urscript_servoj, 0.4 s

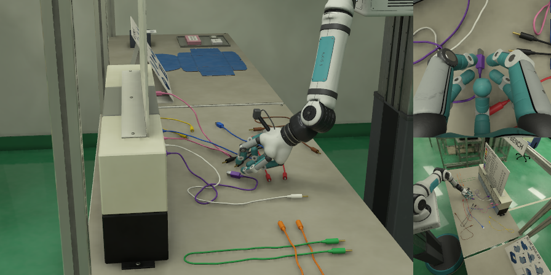R joints -58 93 57 -66 55 -74, 533 403 45, 64 -40 -66, -76 -22 -61, 28, tips 0 -25 147, 23 -7 147, 12 16 146, 13 -17 93, -20 -6 146. Torso joints 970. Base. Camera 843 1965 716, -12 -93 -35, -99 12 0
servoj([-1.0130, 1.6181, 0.9946, -1.1603, 0.9646, -1.2877])
rq_move(210)
set_thumb([0.000, -0.025, 0.147])
set_index([0.023, -0.007, 0.147])
set_middle([0.012, 0.016, 0.146])
set_ring([0.013, -0.017, 0.093])
set_little([-0.020, -0.006, 0.146])
set_torso([0.970])
set_base([0.000, 0.000, 0.0000])

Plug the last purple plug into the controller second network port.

servoj([-0.9703, 1.7147, 0.8395, -1.1347, 0.9815, -1.3581])
rq_move(209)
set_ring([0.013, -0.017, 0.094])
set_little([-0.020, -0.006, 0.147])
set_base([0.000, 0.000, 0.0001])
